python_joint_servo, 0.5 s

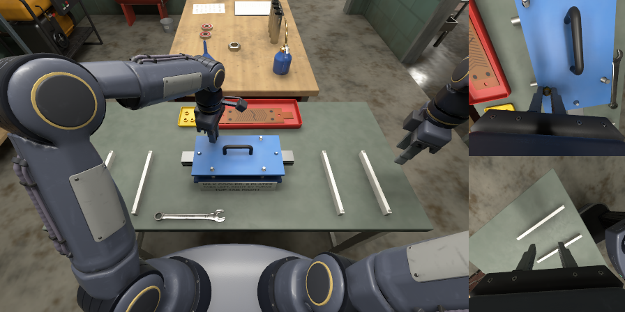R joints 11 3 -13 94 -18 76 -81, 361 -429 1016, 0 0 -100, -87 50 0, 45. L joints -26 35 -4 88 -18 66 -75, 478 65 938, 0 0 -100, -96 29 0, 16. Torso joints 449. Base. Head 0 55. Camera 44 -1 1452, 57 0 -82, 0 -100 0
right.servo_j([0.199, 0.050, -0.222, 1.635, -0.321, 1.323, -1.411])
right.gripper.move(0.045)
left.servo_j([-0.455, 0.611, -0.061, 1.542, -0.312, 1.148, -1.309])
left.gripper.move(0.016)
torso.move(0.449)
base.move(0.000, 0.000, 0.000)
head.move(0.001, 0.962)

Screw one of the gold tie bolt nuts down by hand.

left.servo_j([-0.456, 0.613, -0.062, 1.542, -0.312, 1.148, -1.309])
left.gripper.move(0.030)
